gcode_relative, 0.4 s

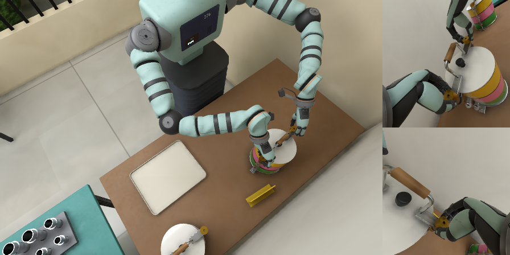R 607 -102 205, 0 0 -100, 98 -18 0, 20, tips 13 23 104, 18 55 106, 3 55 105. L 595 81 207, 0 1 -100, -84 54 0, 20, tips 13 -23 104, 17 -56 105, 4 -56 105. Base. Camera 661 -436 1020, -37 22 -90, 61 79 -6

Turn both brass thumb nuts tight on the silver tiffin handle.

T1 G91 G1 X1.1 Y-0.1 Z0.1 A-0.1 B0.1 C-16.2 S4.7
T1 M100 (thumb) -0.2 -7.7 2.0
T1 M100 (index) -0.2 5.5 0.9
T1 M100 (middle) -0.2 3.6 1.6
T2 G91 G1 X0.3 Y0.2 Z-0.2 A-0.3 B0.2 C-16.9 S4.8
T2 M100 (thumb) 0.0 6.7 2.3
T2 M100 (index) 0.4 -6.2 2.5
T2 M100 (middle) -0.3 -2.7 1.4
